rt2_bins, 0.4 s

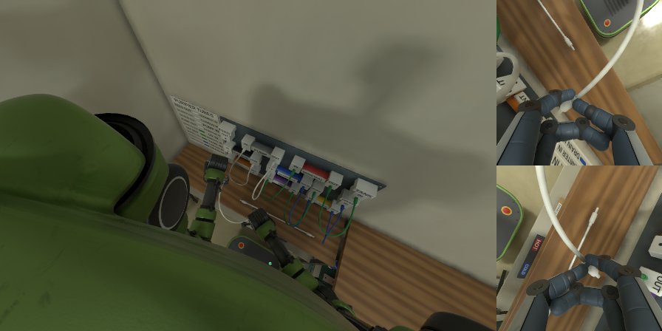R 304 94 857, 49 29 -82, 64 52 56, 0, tips 0 4 138, 12 16 147, -12 -21 98. L 340 339 954, 24 -11 -96, -73 63 -25, 0, tips 0 -1 138, 12 -14 146, -12 22 98. Base. Camera 90 33 1795, 43 24 -87, 49 -87 0

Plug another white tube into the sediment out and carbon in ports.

0 150 188 143 129 131 166 255 128 128 128 128 128 128 128 128 128 130 166 151 96 107 103 255 128 128 128 128 128 128 128 128 128 128 128 128
